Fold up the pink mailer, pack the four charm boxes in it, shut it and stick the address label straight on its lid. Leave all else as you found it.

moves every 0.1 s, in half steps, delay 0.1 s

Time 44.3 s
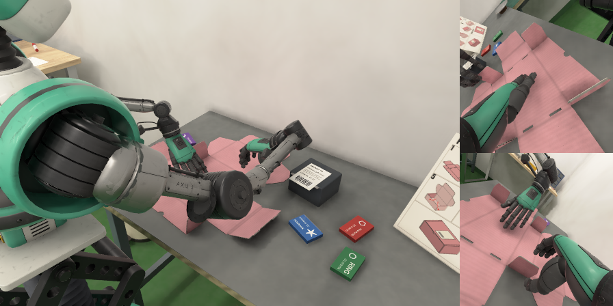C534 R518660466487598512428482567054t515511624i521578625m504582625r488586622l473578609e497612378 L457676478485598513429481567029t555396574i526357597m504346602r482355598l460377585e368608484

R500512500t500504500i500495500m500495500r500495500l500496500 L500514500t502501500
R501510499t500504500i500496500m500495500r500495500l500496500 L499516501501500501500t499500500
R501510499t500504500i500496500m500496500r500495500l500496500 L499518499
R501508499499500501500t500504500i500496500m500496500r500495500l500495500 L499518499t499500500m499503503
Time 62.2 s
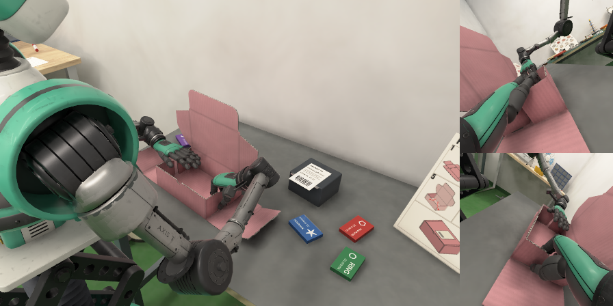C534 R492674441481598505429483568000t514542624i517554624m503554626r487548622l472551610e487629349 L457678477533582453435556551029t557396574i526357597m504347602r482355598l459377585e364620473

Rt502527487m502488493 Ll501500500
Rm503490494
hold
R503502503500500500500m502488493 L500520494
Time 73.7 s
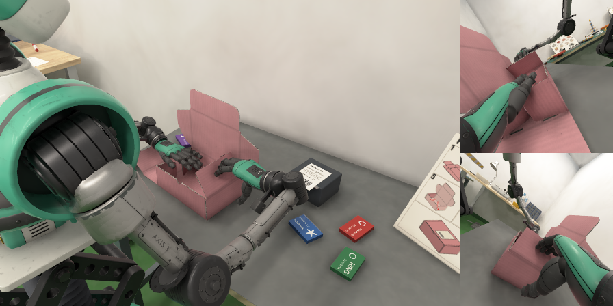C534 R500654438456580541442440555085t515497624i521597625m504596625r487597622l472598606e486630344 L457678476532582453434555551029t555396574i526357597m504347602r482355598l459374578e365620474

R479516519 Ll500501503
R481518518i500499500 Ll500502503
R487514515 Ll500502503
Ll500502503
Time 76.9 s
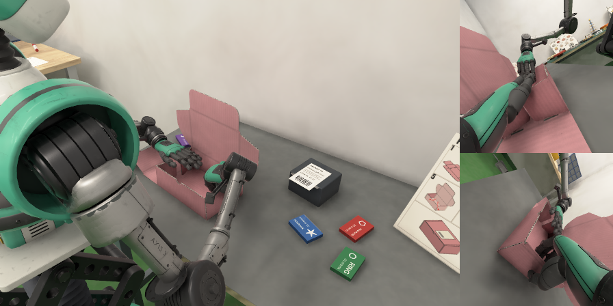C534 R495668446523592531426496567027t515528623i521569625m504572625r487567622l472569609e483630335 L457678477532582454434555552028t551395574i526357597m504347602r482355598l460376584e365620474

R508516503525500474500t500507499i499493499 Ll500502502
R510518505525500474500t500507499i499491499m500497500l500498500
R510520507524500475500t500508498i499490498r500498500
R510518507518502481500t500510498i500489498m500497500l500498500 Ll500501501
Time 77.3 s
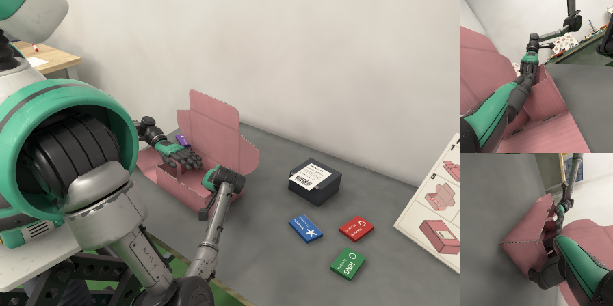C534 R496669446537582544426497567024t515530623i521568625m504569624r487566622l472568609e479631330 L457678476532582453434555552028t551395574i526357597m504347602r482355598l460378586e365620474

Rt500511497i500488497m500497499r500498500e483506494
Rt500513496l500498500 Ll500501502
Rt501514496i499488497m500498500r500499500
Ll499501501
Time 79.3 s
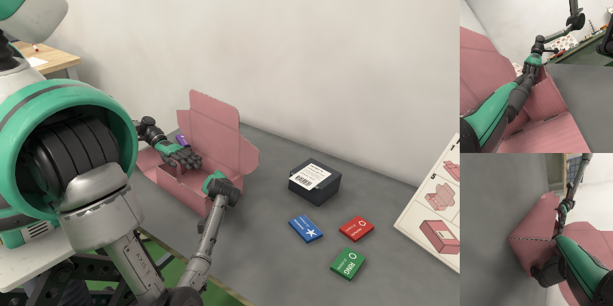C534 R498671446544574551426498567010t513537622i521562625m504562624r487559622l473562609e477631326 L457678476533582454434555552028t550395574i526357597m504347602r482355598l460378586e365620474

Lt503501501
Lt501500500
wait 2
Ll499499498
R510514505
R510520505 Ll499499497
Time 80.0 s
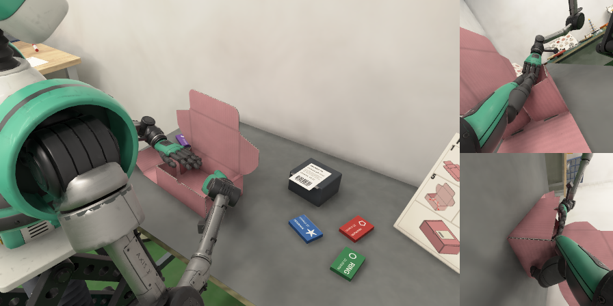C534 R498671446544574551426498567010t514537622i521562625m504562624r487559622l473562609e477631326 L457678477533583454435555552028t551395574i526357597m504347602r482355598l461379587e365620474

R510524505t507524490m500493497 Ll499499497
R508524506 Ll499498496
R508524506t506526487i499483493m500496498r501496499 Ll499497495
R508526506 Ll499497494
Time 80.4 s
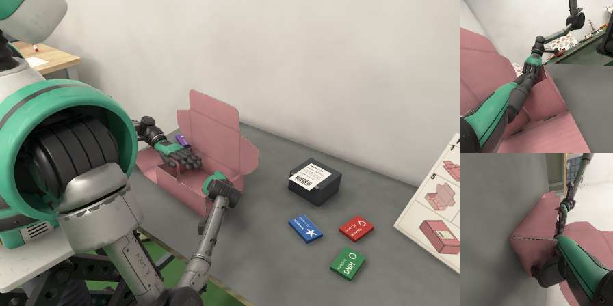C534 R498671446545574551426498567008t513537622i521560624m504560623r487559621l473562609e477631326 L457678476533582454435555552028t551395574i526357597m504347602r482355598l460378587e365620474

Lt500501501l499497494
Ll499497493
R508524506
Ll500497494
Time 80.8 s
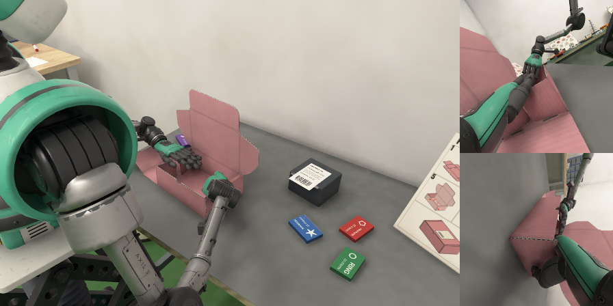C534 R498672445545574550427498568007t512538621i520560624m504560623r488559622l473562609e476631326 L457678476532582454434555552028t549395574i526357597m504347602r482355598l459374581e365620474

L499520499l500499497
Lt502501501
Rt506524489i500485494r500498499 Lt501500501l500501501
R508528506t506518493i500489496m501499500 Ll500501502
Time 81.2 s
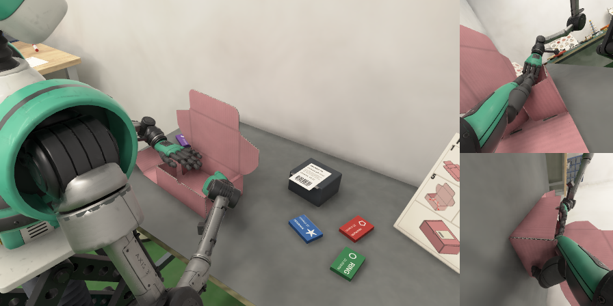C534 R498672445545574550427498568007t512538621i520560624m504560623r488559622l473562609e476631326 L457678476531582453434555551028t550394574i526357597m504347602r482355598l459373576e365620474

R508532506t505513496i500492498m501500501 Lt501501501l500502503
R507534505t505510498i500494499m500501501 Lt499501501l500502504
R507536505t504508499i500495499m500502501r500499500 Lt500501501l501502504
Rt504507499i500496499 Lt499500501l501502504
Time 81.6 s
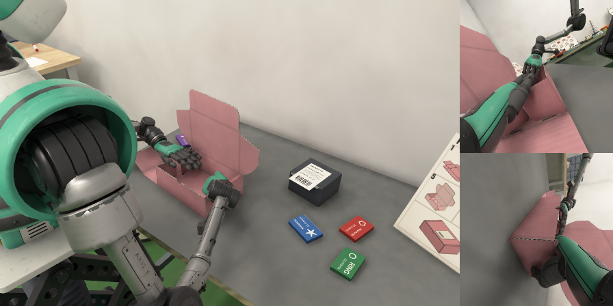C534 R498672446544575550427498568009t513536622i521559624m504561624r488558621l473562609e476631327 L457678476532582453434555551027t549394574i526357597m504347602r482355598l459374580e365620474

R508534503t503506498i500497499
R508534503t503505498i500498499m500501500 Ll500502503
R508536503i500499500 Lt500501502l500502503
Rt503507499i500497500m500499500r500499500l500497500 Ll500502503
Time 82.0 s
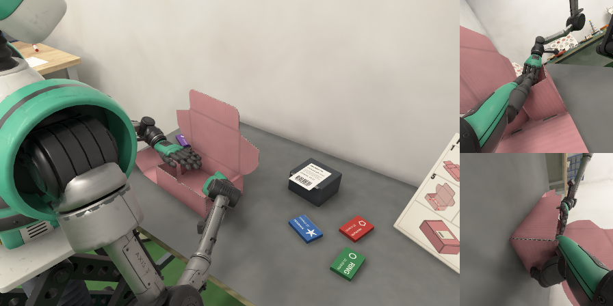C534 R498673446544575549427498569010t513535622i521558624m504563624r488558621l473562609e477631327 L457678476532582453434555551027t549394574i526357597m504347602r482355598l460376582e365620474

Rt503507499 Ll500502503
Lt500501501l500502503
Lt501501501l500502503
hold
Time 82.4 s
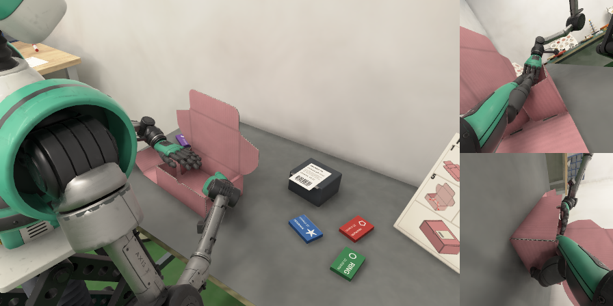C534 R498673446544576548428498569009t513535623i521557624m504562624r488557621l473559609e476631327 L457678476532582453434555551028t549394574i526357597m504347602r482355598l460377585e365620474

Lt500501501
Rt503506498
Lt500500501
R508536503
Rt503507498m500499500l500499500 Lt500500501
Lt501501500
Ll500501500
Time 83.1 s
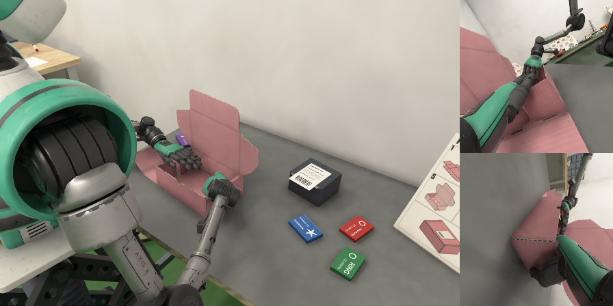C534 R498673446544576548428498569009t513535623i521556624m504561624r488557621l473558609e476632328 L457678476533582454434555552028t551395575i526357597m504347602r482355598l460378586e365620474

R508538500 Lt502502500l499500500
Lt501500501
Lt500500501l500500501
Ll500501501
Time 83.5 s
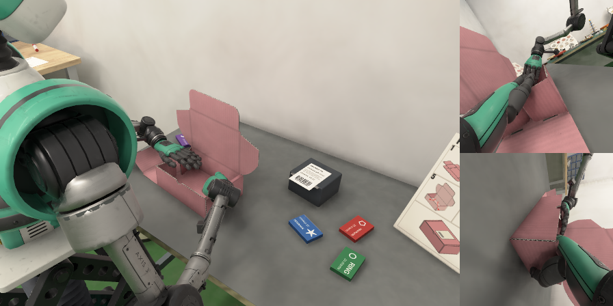C534 R498673446544576548428498569009t513535623i521557624m504561624r488557621l473558609e476632328 L457678476532582453434555552028t552395574i526357597m504347602r482355598l459377585e365620474

Lt498500500
Lt498500500l501504504
Lt501501501l500500499
Lt503502501
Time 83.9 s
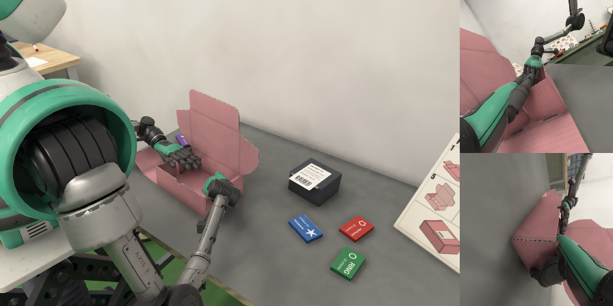C534 R498673446544576548428498569009t513535623i521557624m504561624r488557621l473558609e476632328 L457677476533582454435555552028t550394574i526357597m504347602r482355598l461380589e365620474

R510534502t503511498i500496499m500499500r500499500 Ll499497496
R510524499507494493500t505521492i500491496m500496498r500498499 Ll500498496
R509512497509492492500t506531485i499485493m500493497r500496499 Lt502500500l500498496
R509512497t506531485 Lt501500500l499498496
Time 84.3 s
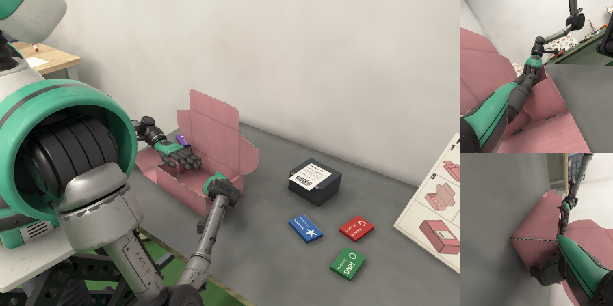C534 R498673446545575548427499569005t514537623i521556624m504558623r487557621l473558609e477631327 L457678477533582454435555552028t551395575i526357597m504347602r482355598l461378587e365620474

R507514499509492495500t505531485i499484494m500495499l500499500 Ll499499496
Ri500484493r501496498
Rm500495498r501495498 Lt501501501l499501498
Rt505531484 Ll499499498
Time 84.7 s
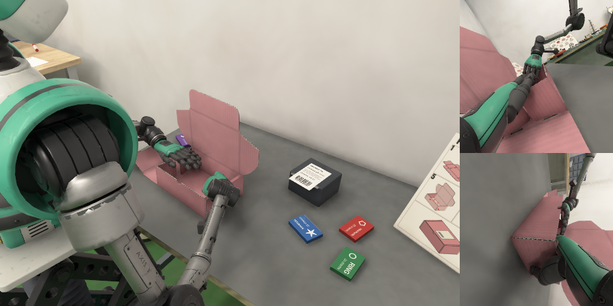C534 R498673446545575548427500568004t515538623i521556625m504557624r488556621l473557609e477631327 L457678477532582453434555552028t551394574i526357597m504347602r482355598l461377583e364620474

R507516499r500496498 Ll499499499
hold
Lt500501501l499501501
Ll499501502
R507518499
R507522499 Lt501501502l500501502
R507524499 Lt501501502l500501502
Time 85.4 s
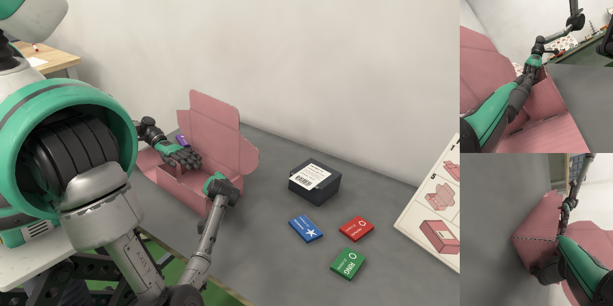C534 R499673446545575549427500568004t515538623i522556625m504557623r487556621l473557609e477631327 L457678476532582453434555551028t550394573i526357597m504347602r482355598l459376582e365620474

R509526497 Ll500501502
Ll500501502
Ll500500501
Ll500501502
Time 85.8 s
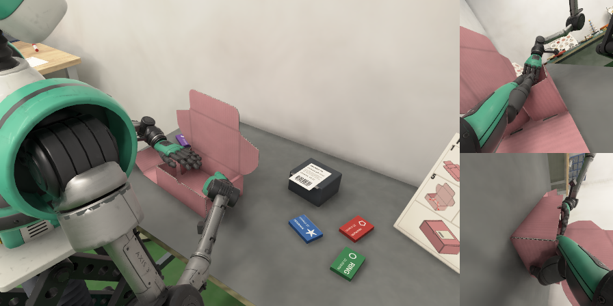C534 R499673446545575549427500568004t515538623i522556624m504557623r487556621l473557609e477631327 L457678476532582453434555552028t550395574i526357597m504347602r482355598l460376584e365620474

Ll500502503
Ll500501501
Ll500501501
Ll500502502
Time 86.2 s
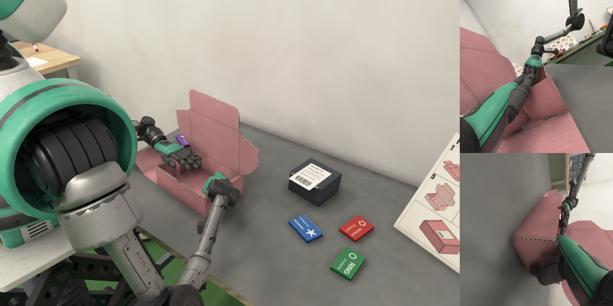C534 R499673446545575548427500568004t515538623i522556624m504557623r487556621l473557609e477631327 L457678477533582454435555552028t550395575i526357597m504347602r482355598l460377585e365620474

Lt501501500
hold
R507528499t504527487i498486494m500497498r501497499
R507530499t503521491i498489496m500498499r501498499 Lt501500500
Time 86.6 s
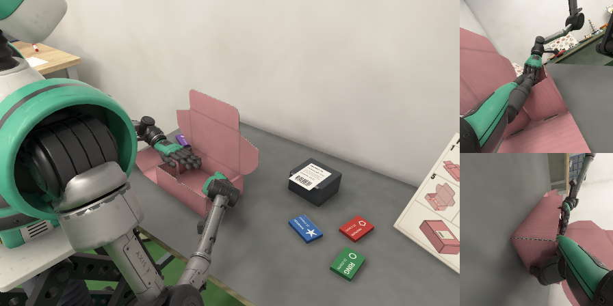C534 R499673446545575548427500568004t515538623i521556624m504557623r487556621l473557609e477631327 L457678477533582454435555552028t549395574i526357597m504347602r482355598l461379588e365620474

R509534497t502517493i499492497m500499500 Lt502501500l500499498
Rt502514495i500493497m500500501r500499500 Lt501500500l499499497
R509536497t502512496i500494498m500501500 Ll499498496
Rt502510496i500495498m500501500 Ll499498495
Rt502510497i500496499 Ll499497494
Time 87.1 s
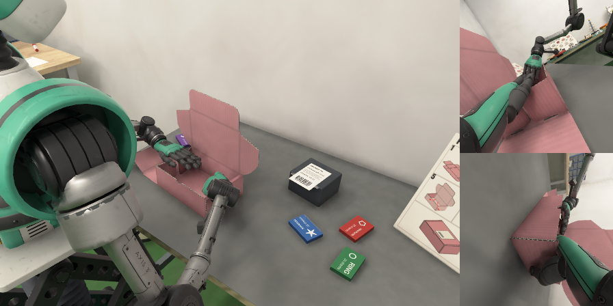C534 R498673446545575548427500569006t514537623i521556625m504558624r488557622l473557609e477631327 L457678477533582454435555552027t549394574i526357597m504347602r482355598l460378587e365620474

Rt502509498 Lt502501501l499497494
R509536497 Ll499498496
Rt502508498 Ll499500499
Ri499497499 Ll500501501
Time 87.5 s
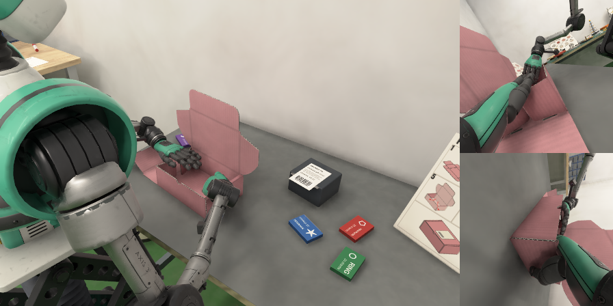C534 R498673446545575548427500569006t514536624i521556625m504558624r488557622l473557609e477631327 L457678476532582453434555551027t550394573i526357597m504347602r482355598l459375580e365620474

Rm500501501 Ll500501502
Lt501502502l500501503
Ri500497499
Ll500502503
Lt501501502
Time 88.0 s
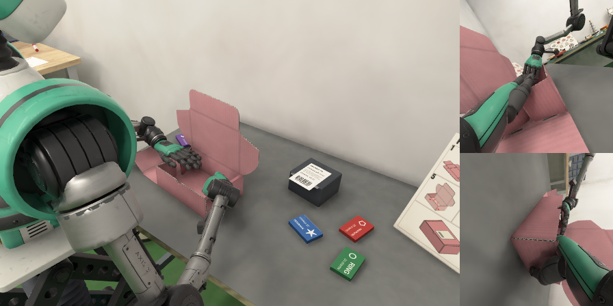C534 R498673446545575548427500569007t514536624i521557625m504559625r488557622l473557609e477631327 L457678476532582453434555551028t549395574i526357597m504347602r482355598l460375582e365620474

Ll500502502
Lt501501501l500501502
R509538497 Lt501501501l500501502
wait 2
Lt501501500l500501502
hold
Lt502500500
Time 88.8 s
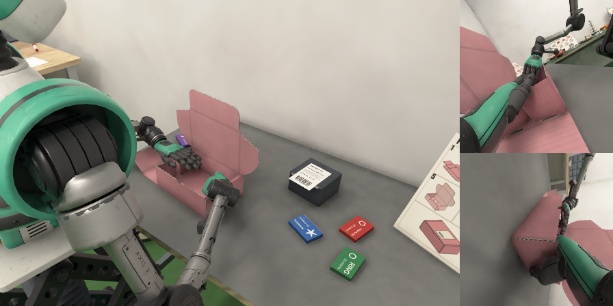C534 R498673446545575548427500569007t514536624i521556625m504559625r488557622l473557609e477631327 L457678476532582453434555551028t549395575i526357597m504347602r482355598l460376584e365620474

Ll500502502
Ll500503503
Lt501501501l500502502
Lt500501501l500501500
R509534497t502513495i500494498m500499499r500498499 Ll500500499
R509522497509490495500t504524490i499488495m500495498r500497499 Lt502501501
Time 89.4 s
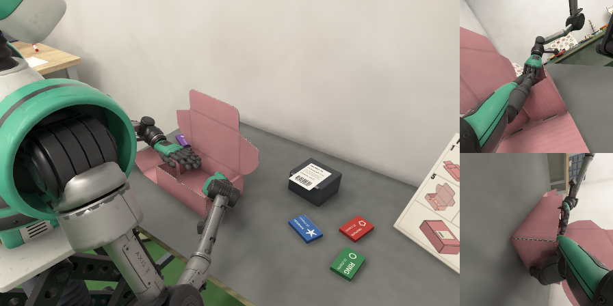C534 R498673446545575548427500569006t514536624i521556625m504559624r488557621l473557609e477631327 L457678476532582453434555552028t550394574i526357597m504347602r482355598l460378586e365620474

R507514496510490496500t505532484i499484493m501493497r500496498 Lt502501501l499499500
Ll499499499
Rt505533483i499482492m500494497l500498500 Lt499500501l500501501
Lt498500501
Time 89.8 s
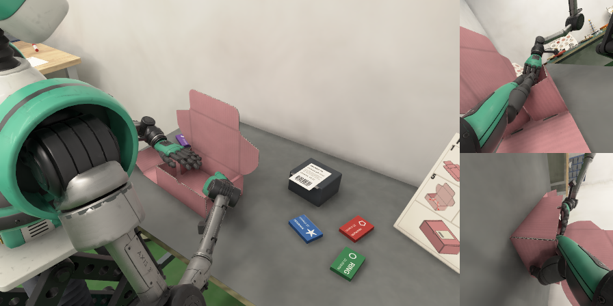C534 R499673446545575549427500568004t515538623i519556625m504557624r487557621l473557609e477631326 L457678477532582454434555552028t552395574i526357597m504347602r482355598l460377584e364620474

Lt499501501l500501502
Rl500498499 Lt500501501
hold
Ll499501501
Lt500501501
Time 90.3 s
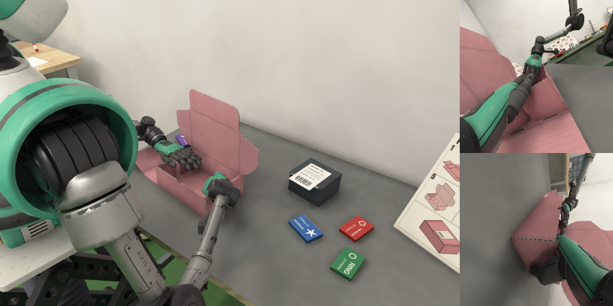C534 R498673446545575549427500568004t515538623i516556624m504557623r487556621l472556609e477631326 L457678477532582454434555552028t549394574i526357597m504347602r482355598l460377585e364620474

hold
R507518496
R509522497 Ll500501501
R507524496
R507526496 Lt503501502
Lt502501502l500501501
Lt501501501
hold
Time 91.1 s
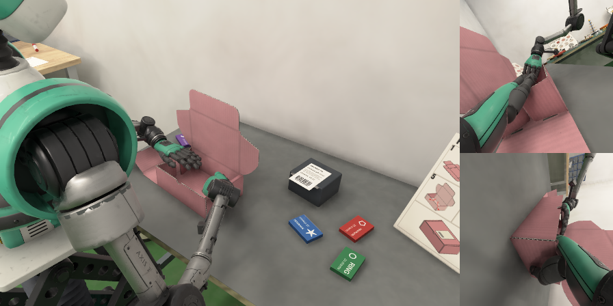C534 R498673446545575549427500568004t514538623i516556624m504557623r487556621l472556609e477631326 L457678476532582453434555552028t551395575i526357597m504347602r482355598l460377585e365620474

Lt501501501
Lt501501501l499501501
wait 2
R509528497t504529486i503485494m501495498r501497499l501499500
R509532497t503523490i504488496m501497499r501498499
R507534496t503519493i503490497m501498500
R507536496t502516494i501492497m500499499r500499500l500499500
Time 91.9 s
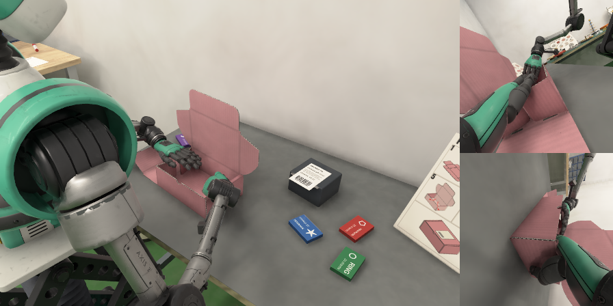C534 R499673446545575549427500568004t515537623i519556625m504557624r488557621l473556609e477631326 L457678476532582453434555552028t550395574i526357597m504347602r482355598l460378586e365620474

Rt502514496i500493498m500499500 Ll500500501
R507538496t501512496i500494498 Lt501500500
Rt501512496m500499500
Rt501511496i500495498m499500500 Ll501502503
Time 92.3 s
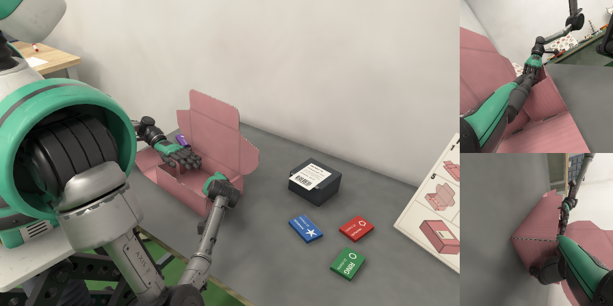C534 R498673446545574549427499568005t515536624i521556625m504557624r487557622l473556609e477631326 L457678476533582454434555552028t550394574i526357597m504347602r482355598l460377585e365620474

R507536496t501510497 Lt501501501l501503503
Ll501503503
Rm501500500 Ll500502501
Ll499499498
Rt501510497i499496499
Ll499498498
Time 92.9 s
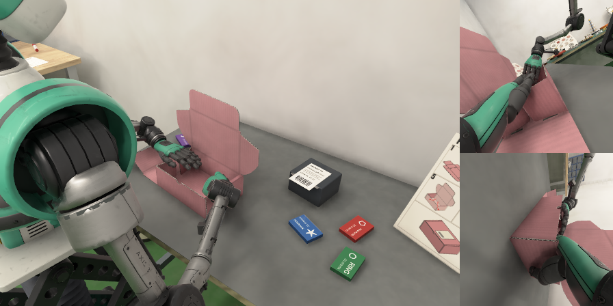C534 R498673446545574549427499568006t515536624i521556625m504557624r487557622l473556609e477631326 L457678476532582453434555552028t550394574i526357597m504347602r482355598l461379586e365620474

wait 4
R507538496 Ll500501502
hold
Ll500502502
Ll499501501
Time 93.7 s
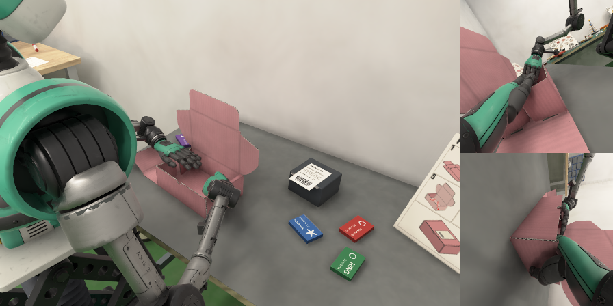C534 R498673446545575549427499568006t515536624i521556625m505557624r487557622l472556609e477631326 L457678476532582453434555552028t550394574i526357597m504347602r482355598l460376584e365620474

hold
Ll499502502
hold
Ll500502502
hold
R507536496
R506530497 L500518497
R506526497 L500516497l501500501
R504524499 L500514497
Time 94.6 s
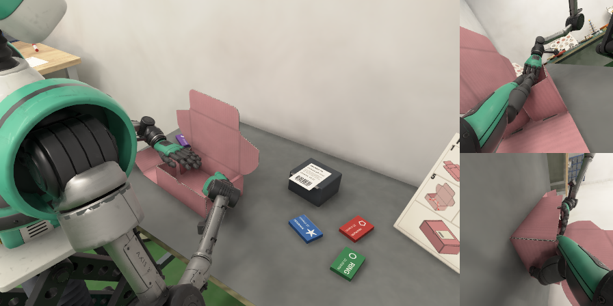C534 R498673446545575549427499568006t515536624i521556625m505557624r487557622l472556609e477631326 L457678476532582453434555552028t550394574i526357597m504347602r482355598l460377585e364620474

R503524500 L500512497l500501501
R503528500t501509497 Ll500503503
R503532500 Ll500504504
Rt501510497 Ll499499498
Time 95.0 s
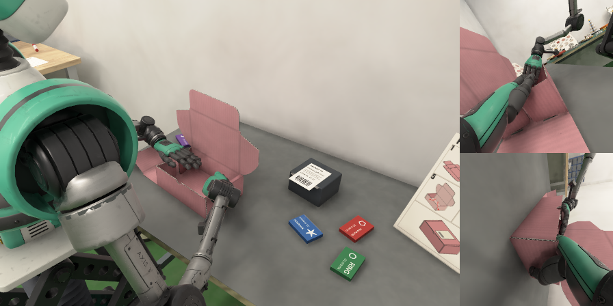C534 R498673446545574550426499568006t515535624i521555625m505557624r488556621l473556609e477631326 L457677476532582454434555552028t550395575i526357597m504347602r482355598l461380589e364620474

R504532499507492496500 Ll499497495
Lt501500500l499496494
Ll499497495
Ll499498495
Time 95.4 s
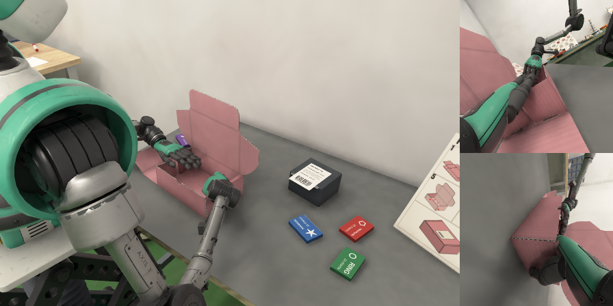C534 R498673446545574550426499567006t515535624i521555625m505557624r488556621l473555609e478631326 L457677476533582454434555552028t551395575i526357597m504347602r482355598l460379587e364620474

hold
R504534499 Ll500501498
R504536499 Lt501501500l499497495
Ll500499499
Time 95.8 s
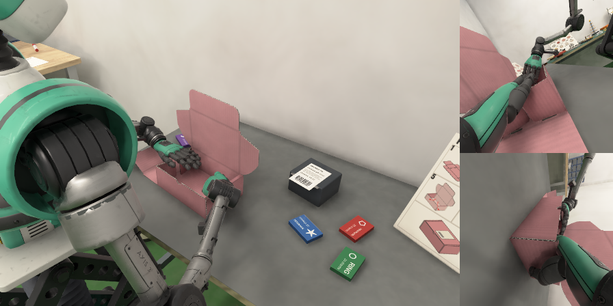C534 R498673446545574550426499568006t515535624i521555625m505557624r488556621l473555609e478631326 L456678476532582453434555551028t550394574i526357597m504347602r482355598l460377582e364620474

hold
Lt501500500l500501502
R504536499 Ll500501502
hold
Lt501501501l500501502
